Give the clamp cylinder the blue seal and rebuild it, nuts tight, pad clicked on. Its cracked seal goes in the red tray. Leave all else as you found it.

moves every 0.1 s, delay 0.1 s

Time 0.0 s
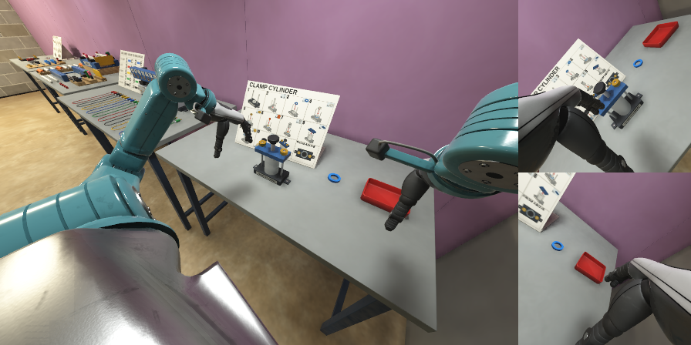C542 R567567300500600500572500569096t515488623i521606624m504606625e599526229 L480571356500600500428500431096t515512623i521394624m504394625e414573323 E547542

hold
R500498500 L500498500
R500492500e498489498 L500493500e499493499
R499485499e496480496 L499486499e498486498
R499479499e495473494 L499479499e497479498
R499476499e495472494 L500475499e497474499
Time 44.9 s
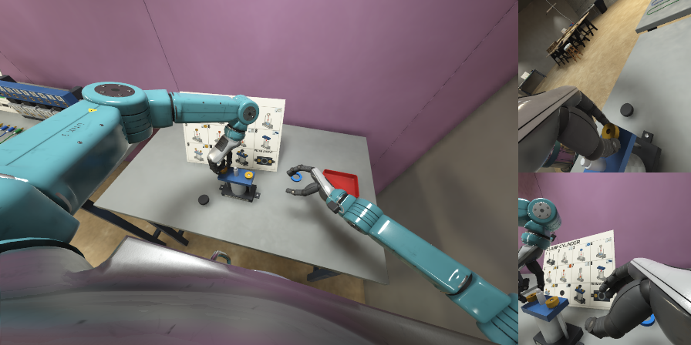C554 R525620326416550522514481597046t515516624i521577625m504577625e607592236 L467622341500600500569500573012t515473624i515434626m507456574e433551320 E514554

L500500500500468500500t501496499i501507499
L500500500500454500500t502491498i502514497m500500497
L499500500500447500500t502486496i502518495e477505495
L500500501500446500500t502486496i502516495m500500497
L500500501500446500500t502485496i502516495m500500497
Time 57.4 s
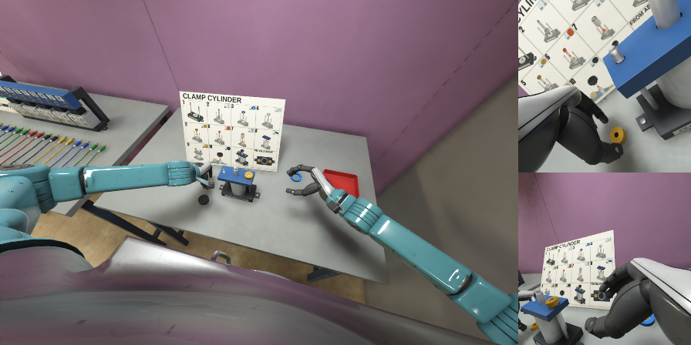C554 R525620326416550522514481597046t515516624i521577625m504577625e607592236 L447646345500600500494500400024t515481624i515426625m507457574e387568287 E514554

L500444500500511500500
L503445500500515500500
L509446498500517500500
L520453496499517500500
L534463493499517500500
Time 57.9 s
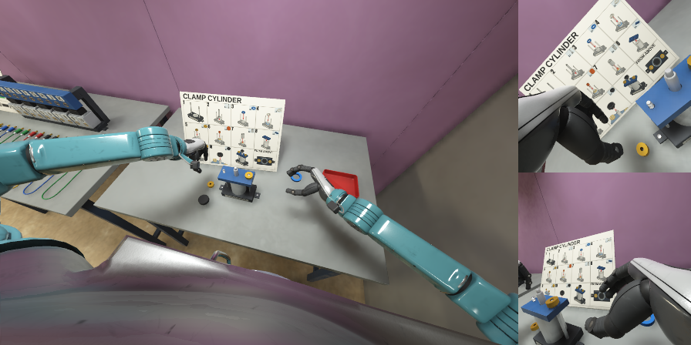C554 R525620326416550522514481597046t515516624i521577625m504577625e607592236 L449618344500600501475500403024t515481624i515426625m507457574e380554286 E514554

L545477490500517500500
L552491488500517500500
L554499487500516500500e529514528
L555502487500516500500e533512529
L549509489500517499500e531514522
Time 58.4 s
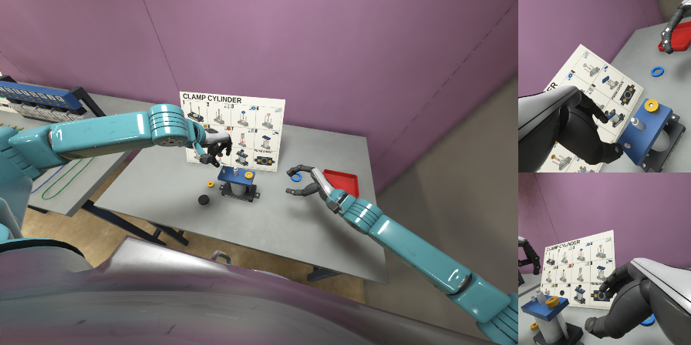C554 R525620326416550522514481597046t515516624i521577625m504577625e607592236 L472607339500600500447500415024t515481624i515426625m507457574e389557297 E514554

L540520491499517499500
L527528493500517500500
L512528497500516500500
L502525500500516499500
L499520500500517499500
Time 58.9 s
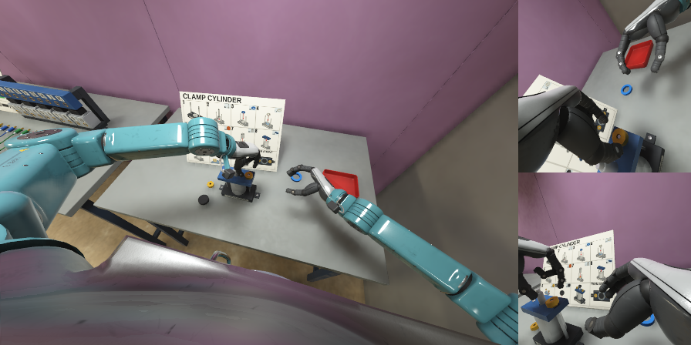C554 R525620326416550522514481597046t515516624i521577625m504577625e607592236 L490617335499600500424499436024t515481624i515426625m507457574e401564304 E514554

L500515499500522500500e500489505
L500507499500530500500e503476512
L499501501500536500500e506474514
L499499502500539500500
L500499501500540500500
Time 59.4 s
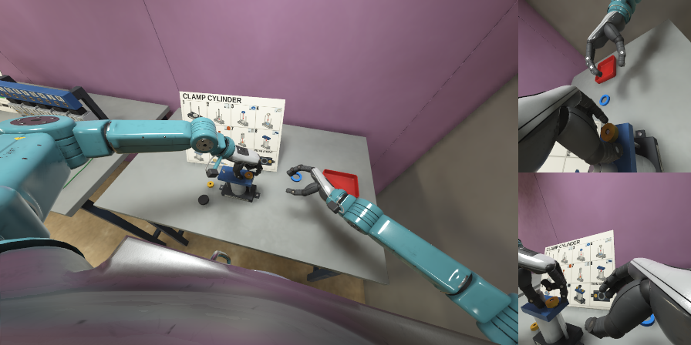C554 R525620326416550522514481597046t515516624i521577625m504577625e607592236 L490623335499600500403499477024t515481624i515426625m507457574e401557307 E514554

L500499500500541500500
L500500501500547500500
L499500502499553500500t496502500
L499500501499557500500t496504500e549502517
L501499499499558500500t498502500
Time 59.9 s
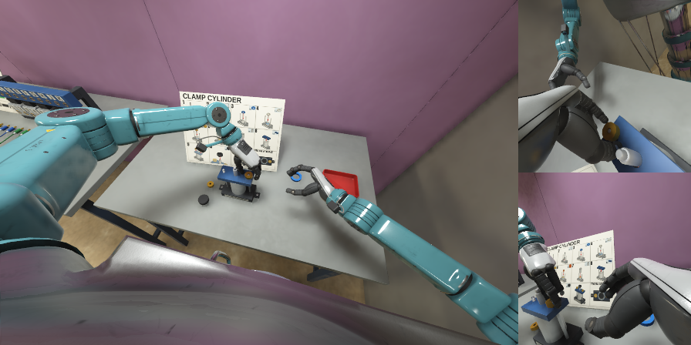C554 R525620326416550522514481597046t515516624i521577625m504577625e607592236 L490623335500600501417499555023t516480624i515426625m507457574e415559313 E514554

L501500498500558501500t500501500
L500500499500558501500t501500500e554495508
L499500500500558501500
L499499500501557501500
L500500500501557501500e534491500
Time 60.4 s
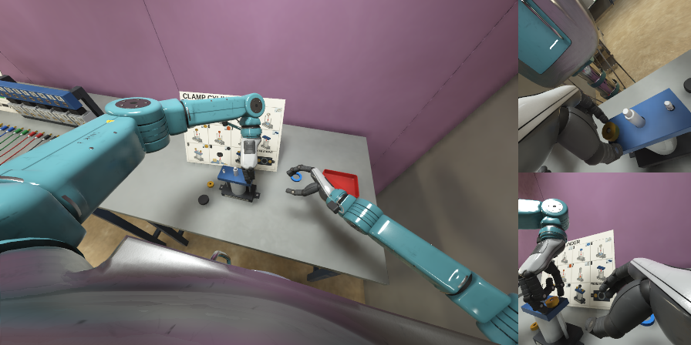C554 R525620326416550522514481597046t515516624i521577625m504577625e607592236 L490623335501600500506500600025t514481624i515426625m507457574e442557319 E514554

L500500500501556502500
L500500500501539502500
L500500500500517501500
hold
hold
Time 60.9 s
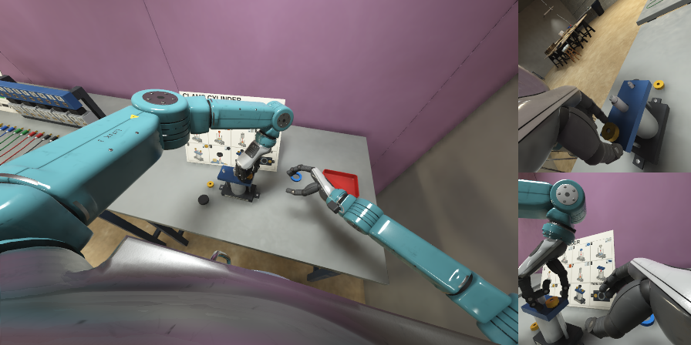C554 R525620326416550522514481597046t515516624i521577625m504577625e607592236 L490623335500600500573500568025t515481624i515426625m507457574e453554319 E514554

hold
Lt500496500i500505500
Lt500490500i500510500
Lt500489500i500512500
Lt500491500i500506500
Lt500497500i500500499
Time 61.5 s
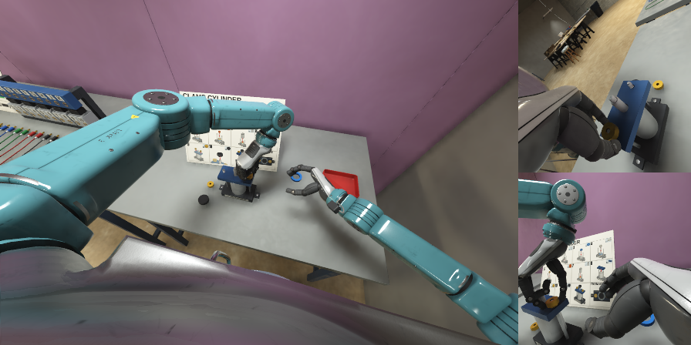C554 R525620326416550522514481597046t515516624i521577625m504577625e607592236 L490623335500600500573500568013t515473624i515433626m507457574e453554319 E514554

Lt501496499i502509498
Lt502488496i503518495m500500497
Lt502480493i504525492
L500500500501496500500m500500497
L499499500501485500500t502480493m500500497
L499499500500472500500m500500497
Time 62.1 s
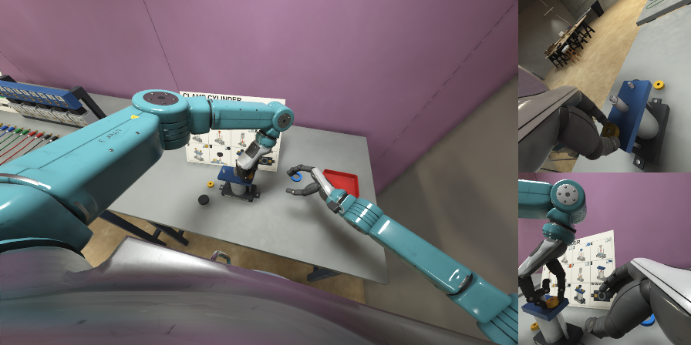C554 R525620326416550522514481597046t515516624i521577625m504577625e607592236 L490623335500600500572500570009t515471624i515435626m507457571e452554319 E514554

L500499500500459499500t503479493m500500497e484504501
L500499500500450499500
L500500500500446500500m500500497
L500500501500446500500e458505498
L500500501500446500500m500500497
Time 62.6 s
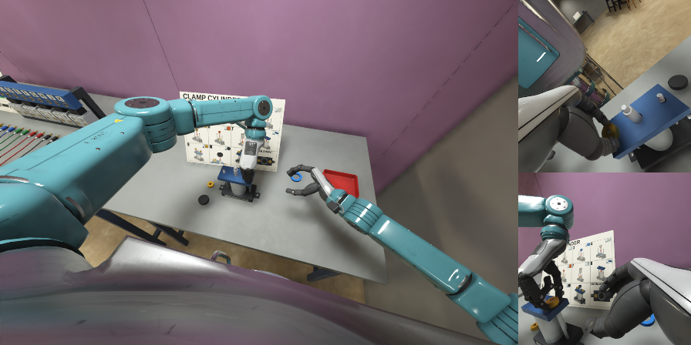C554 R525620326416550522514481597046t515516624i521577625m504577625e607592236 L490623335500600500505500600010t514471624i516436625m507456567e442558319 E514554

L500500500500446499500
L499500500500446499500e447501488
L499500500500446499500t504479493m500499499
L499500501500446499500
L499500501501448499500
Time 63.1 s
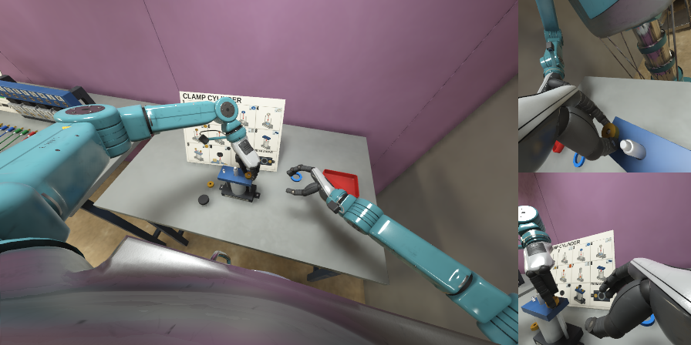C554 R525620326416550522514481597046t515516624i521577625m504577625e607592236 L490623335499600500420499559010t514471624i516436625m507456564e416558314 E514554

L499500500501453500500e470489488
L499500500500458500500
L499500499500461499500
L499500499501461499500e489508490
L499501499500461500500
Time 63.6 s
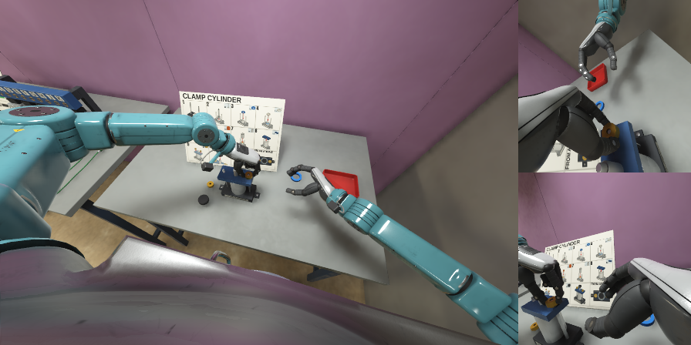C554 R525620326416550522514481597046t515516624i521577625m504577625e607592236 L490623335499600499402499480010t515471624i516436625m507455563e402555308 E514554

L500501499500457500500
L500500499501452500500
L500500500501448500500
L500500500501447500500e531527505
L500500500501446501500
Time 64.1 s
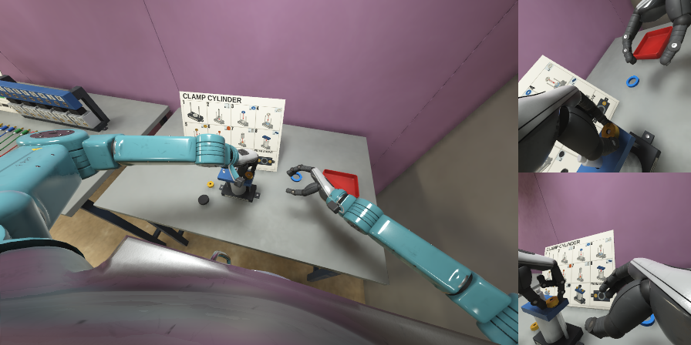C554 R525620326416550522514481597046t515516624i521577625m504577625e607592236 L490623335500600499448499415010t514471624i516436625m507455563e404566305 E514554

L500500500500446501500
L500500499500461501500
L500500499501482501500
Lt505478493m500499499
L500500499500500501500
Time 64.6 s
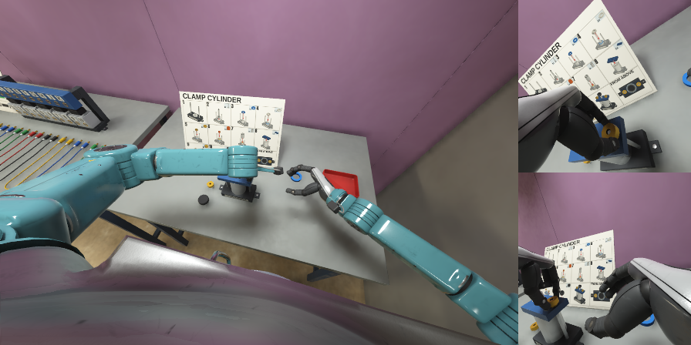C554 R525620326416550522514481597046t515516624i521577625m504577625e607592236 L490623335501600500519500402010t514471624i516437625m507455563e421577307 E514554

hold
Lt503486496i502514496
L501500499500503500500t500497499i500503499
L501500500500511500500t500501500i500499500e491492502
L500500500500530500500t500502500i500499500
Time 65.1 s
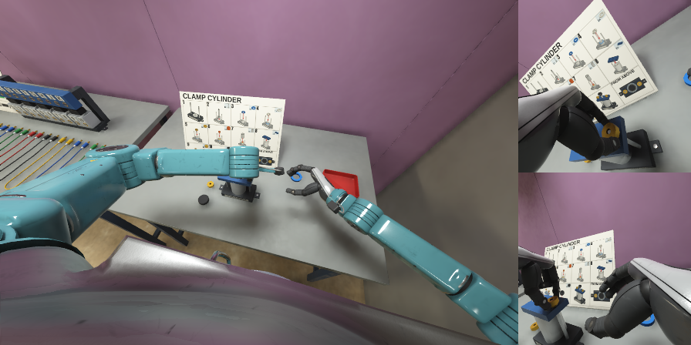C554 R525620326416550522514481597046t515516624i521577625m504577625e607592236 L490623335500600500518500402011t515472624i515435626m507455562e421577307 E514554

L500500500500547500500t500502500i501499500
L499500499500555500500t499502500i500499500
L499500500499556500500t499504500i500496500m500501503e463469495
L499500500499556500500t500503500m500501506
L500500500499553499500i500497499e487461507
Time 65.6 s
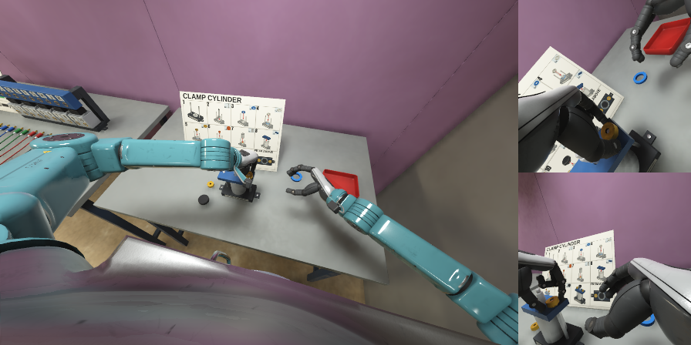C554 R525620326416550522514481597046t515516624i521577625m504577625e607592236 L490623335499600500443499418017t515475624i515432626m507455563e404565305 E514554

L500499500500545498500m499500506e499457513
L500498502500536499500m499500505e508460515
L499499502500532500500m500501505
L499500503499532500500m500500502
L500500502499534500500m500500502
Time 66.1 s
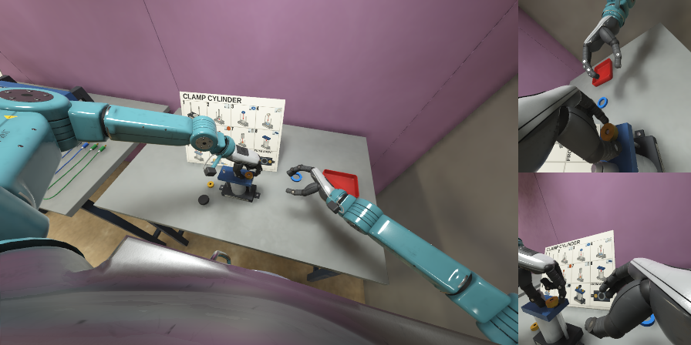C554 R525620326416550522514481597046t515516624i521577625m504577625e607592236 L490623335499600500402499482020t515477624i515428625m506456572e403548311 E514554

L501499500500536499500
L501500499500540499500
L500500500500547500500e533509513
L499500500499554500500t499502501
L500499500500557500500
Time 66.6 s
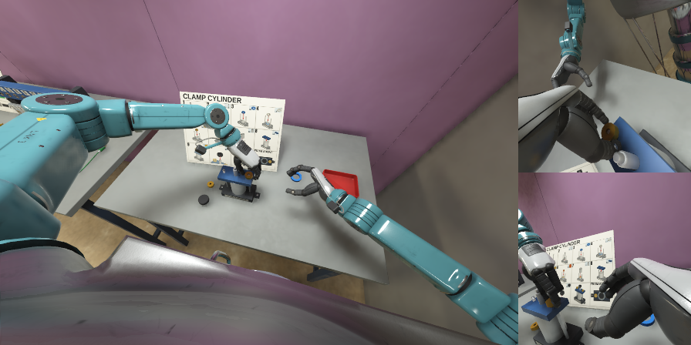C554 R525620326416550522514481597046t515516624i521577625m504577625e607592236 L490623335500600500413500550019t516476624i515428625m506456574e414552315 E514554

L501500499500557501500e556501512
L501500500501557501500t500499500
L500500501501557501500
L499501500501557501500e546495502
L499500500501557501500
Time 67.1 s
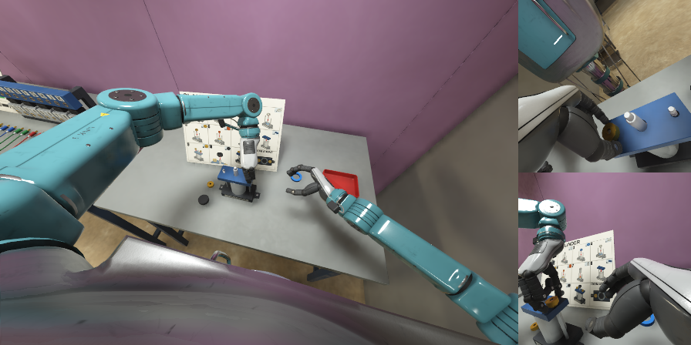C554 R525620326416550522514481597046t515516624i521577625m504577625e607592236 L490623335501600500498500600020t515478625i515428625m506456574e440554320 E514554

L500499501501557501500
L500500501501546502500
L500500501501525501500
hold
hold
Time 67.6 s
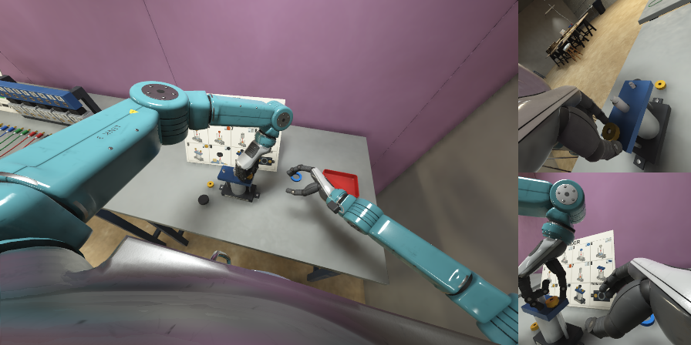C554 R525620326416550522514481597046t515516624i521577625m504577625e607592236 L490623335500600499573500569020t515477625i515428625m506456574e453551320 E514554

hold
L500500500500499501500t500497500
L500500500500498500500t500494500i500506501e500497500
L500500500500496500500t500494500i500510501
L500499501500494500500t500494500i500505500
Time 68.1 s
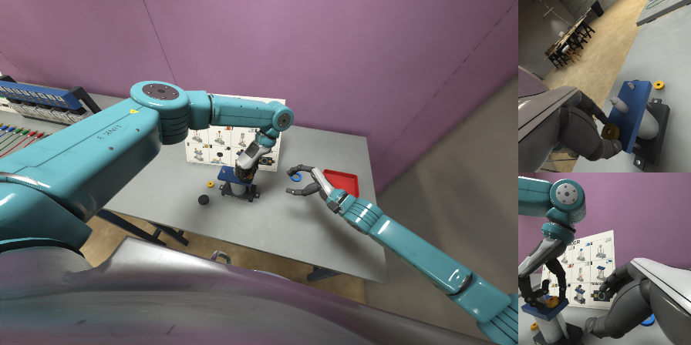C554 R525620326416550522514481597046t515516624i521577625m504577625e607592236 L490623335500600500572500569017t515475625i515429625m506456574e453551320 E514554

L500500500500491500500t500498499i500503499
L500500500500484500500t501493498i501508498m500500499
L500500500500468500500t502487496i502514496m500500497
L500500500501454500500t502483495i502517495e477504502
L500500500500447500500m500500497
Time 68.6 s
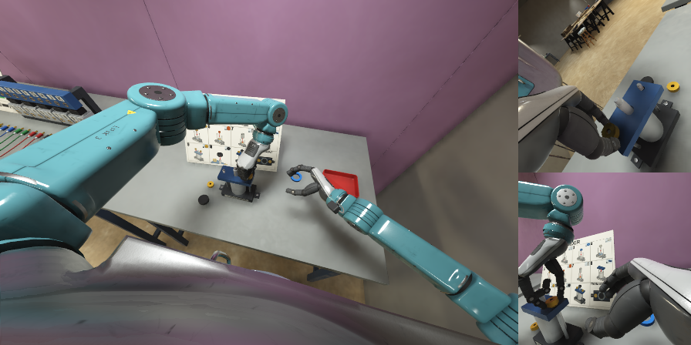C554 R525620326416550522514481597046t515516624i521577625m504577625e607592236 L490623335500600500550500587011t515471624i516435626m506456573e450552320 E514554

L500500500500446500500m500500497
L500500500500446499500m500500497e453502497
L500500500500446499500m500500497
L500500500500445499500
L500500501500445500500m500500497e449496488
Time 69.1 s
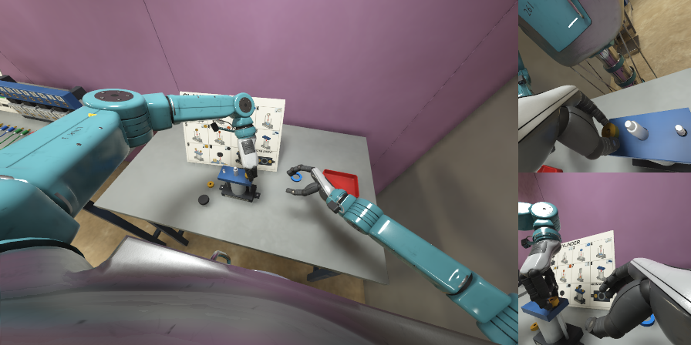C554 R525620326416550522514481597046t515516624i521577625m504577625e607592236 L490623335500600500456500590010t515471624i515435625m506456568e429554319 E514554

L500500501500446500500
L500500501500447499500m500500497e460486487
L499500501501455499500
L499500500500464499500m500499498e483481495
L499501500500468500500
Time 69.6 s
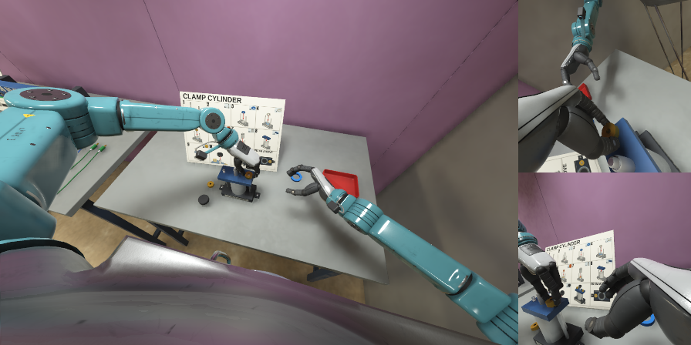C554 R525620326416550522514481597046t515516624i521577625m504577625e607592236 L490623335499600500401499517010t515471624i515435625m507456564e408549313 E514554

L499501500500469500500e491494496
L499501500500470500500
L500501500500469500500
L500501500500467500500
L500501500500461500500
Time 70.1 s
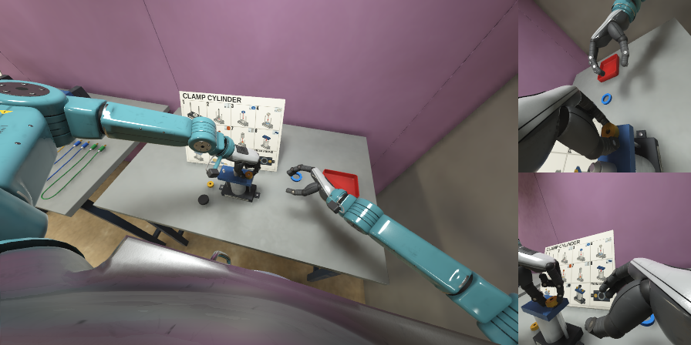C554 R525620326416550522514481597046t515516624i521577625m504577625e607592236 L490622335500600500408500462010t515471624i515435625m507455563e403547310 E514554

L500501500500454500500
L500500501500449500500
L500500501501446500500e531526508
L500500501501445501500
L500500500500446501500
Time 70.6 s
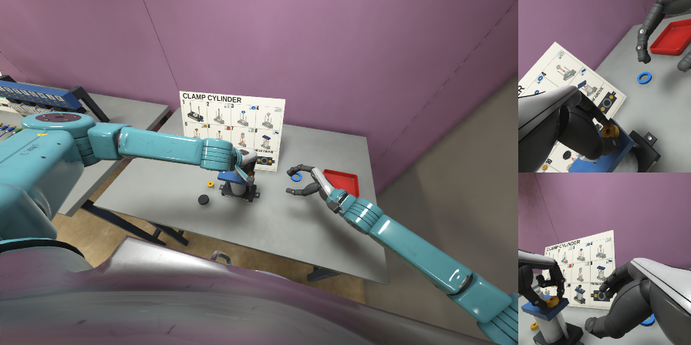C554 R525620326416550522514481597046t515516624i521577625m504577625e607592236 L490622335501600499466500406011t515471624i515436625m507455563e409560310 E514554

L500500500500463501500
L500500500500484501500e516505503
hold
hold
hold
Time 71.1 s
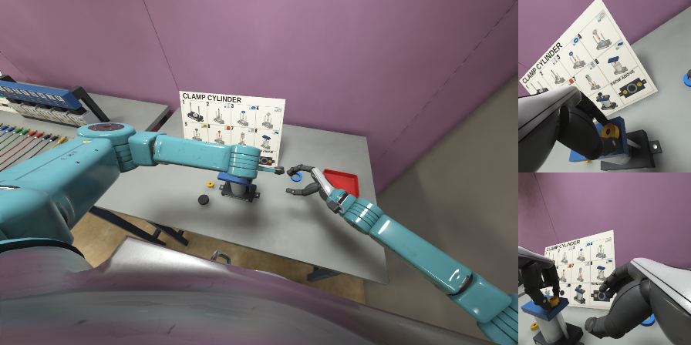C554 R525620326416550522514481597046t515516624i521577625m504577625e607592236 L490622335501600500519500402011t514471624i515436625m507455563e422567313 E514554

L500500500500502500500t502490498i502509498
L500500500500507500500t500498500i500502500
L500501500500526500500t500501500i500499500
L500501500500545500500t500501500i500499500e463479494
L499501500500554500500t500501500i500498500
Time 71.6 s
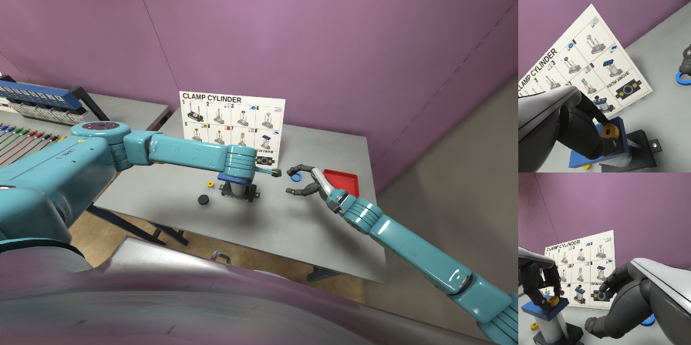C554 R525620326416550522514481597046t515516624i521577625m504577625e607592236 L490622335500600500502500400013t515473625i515434626m507455563e417565312 E514554

L499500500500556500500t499502500i500498500
L499500499499553500500t499504499i500496499m500501503e474472494
L500500499499550500500t500503500m500501506
L500500500499543499500m500500506e499468506
L500499501499535498500i500499500m500500506
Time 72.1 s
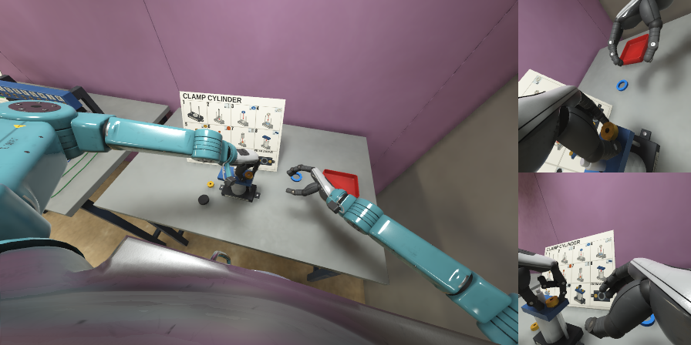C554 R525620326416550522514481597046t515516624i521577625m504577625e607592236 L490623335498600500420499441019t514477624i515430625m507456566e403552309 E514554

L500499502500530499500m500501505
L500499501500528500500
L500500501500529500500m500500502e507505503
L501500501500532500500e505523500
L501500499499535500500e509531500
